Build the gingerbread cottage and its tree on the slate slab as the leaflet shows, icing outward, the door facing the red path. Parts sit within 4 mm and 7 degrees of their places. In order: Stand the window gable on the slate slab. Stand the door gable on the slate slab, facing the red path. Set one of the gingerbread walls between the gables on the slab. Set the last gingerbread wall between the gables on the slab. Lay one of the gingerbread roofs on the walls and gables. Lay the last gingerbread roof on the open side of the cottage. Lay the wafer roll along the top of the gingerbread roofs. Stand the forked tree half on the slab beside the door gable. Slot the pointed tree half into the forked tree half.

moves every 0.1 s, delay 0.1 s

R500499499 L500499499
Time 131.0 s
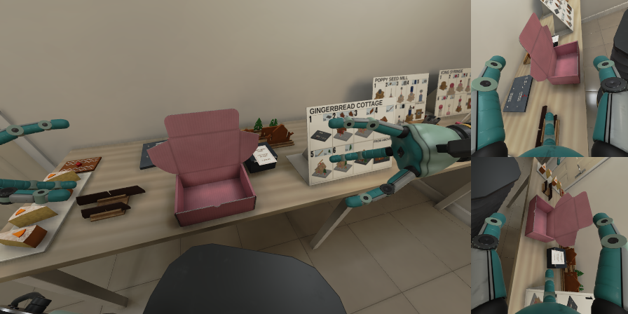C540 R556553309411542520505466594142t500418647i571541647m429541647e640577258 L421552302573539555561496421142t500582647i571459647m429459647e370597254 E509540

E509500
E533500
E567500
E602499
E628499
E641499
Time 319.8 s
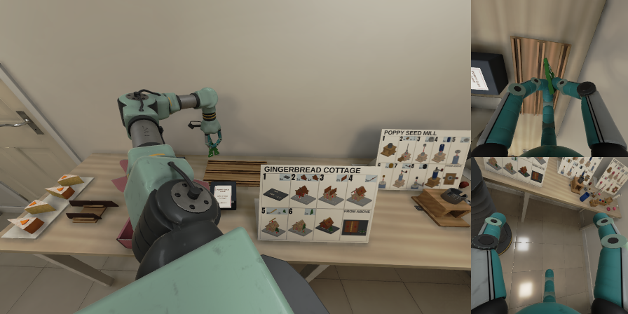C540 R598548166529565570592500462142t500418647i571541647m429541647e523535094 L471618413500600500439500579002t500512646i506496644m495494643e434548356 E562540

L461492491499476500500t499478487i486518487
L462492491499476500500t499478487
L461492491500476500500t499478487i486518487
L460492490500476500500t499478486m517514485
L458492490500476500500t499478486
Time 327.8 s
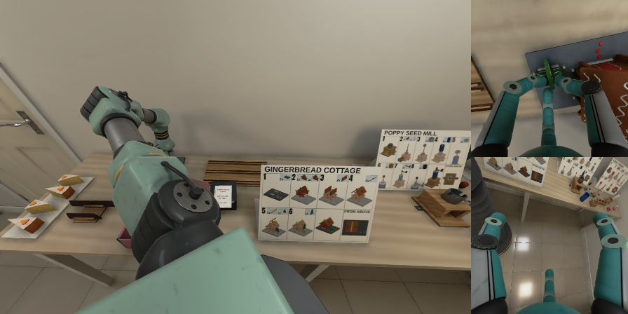C540 R598548166529565570592500462142t500418647i571541647m429541647e523535094 L414638401494600493408492461013t500517646i513494645m492492643e422542346 E562540

hold
hold
L500496499t500502501i503497501m495499502
L500494500t500504501i505496501m491498503
L500491500t500504501i505496501m491498503
L501489500t500503500i503497501m493498502
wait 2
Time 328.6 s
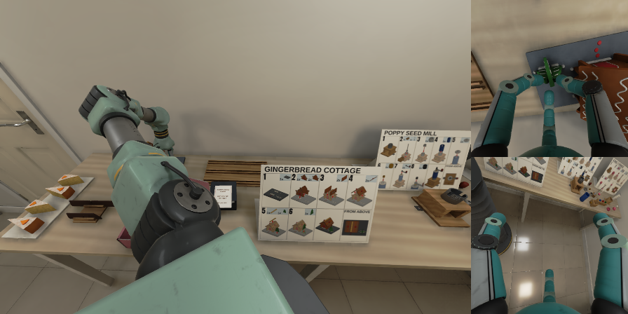C540 R598548166529565570592500462142t500418647i571541647m429541647e523535094 L414636402494600493408492461025t500521647i518490646m484490646e421541345 E562540

Li501499500
hold
Lm499500500
L500497499t500504500i504498500m496498500
L501494500t500509500i507496500m492496500
L501488500m493496500
L502480501
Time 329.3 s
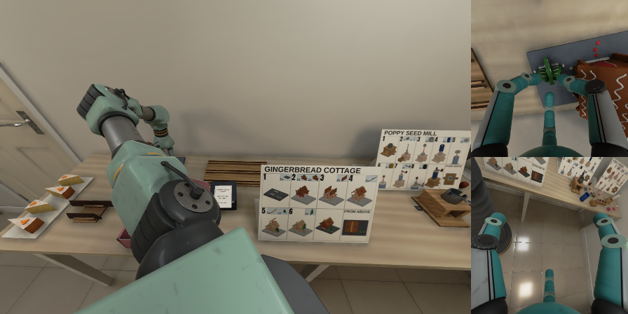C540 R598548166529565570592500462142t500418647i571541647m429541647e523535094 L415634402494600493408492461038t500528647i523487647m477487646e421540345 E562540

L502471501
L503457502
L503444502
L503437503
L503438502
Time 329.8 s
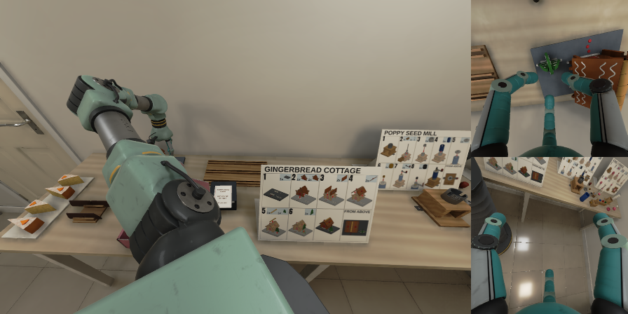C540 R598548166529565570592500462142t500418647i571541647m429541647e523535094 L416618403494600493408492461044t500531646i526485647m474485646e420532341 E562540

L503446502
L503456502
L502468502
L502478501
L500487500
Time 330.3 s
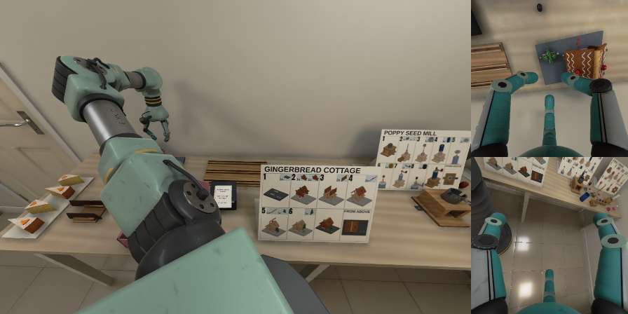C540 R598548166529565570592500462142t500418647i571541647m429541647e523535094 L417598404494600493408492461045t500531646i526485647m474485646e421525340 E562540

hold
hold
hold
hold
hold
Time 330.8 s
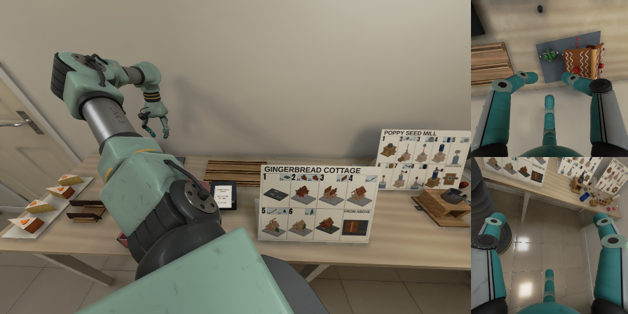C540 R598548166529565570592500462142t500418647i571541647m429541647e523535094 L417596404494600493408492461045t500531646i526485647m474485646e422524339 E562540

hold
hold
hold
hold
hold
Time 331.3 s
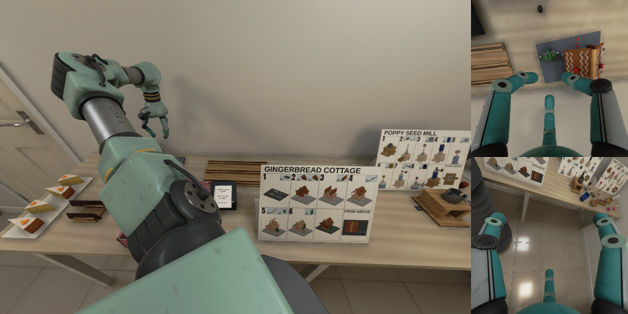C540 R598548166529565570592500462142t500418647i571541647m429541647e523535094 L417596404494600493408492461045t500531646i526485647m474485646e422524339 E562540

done
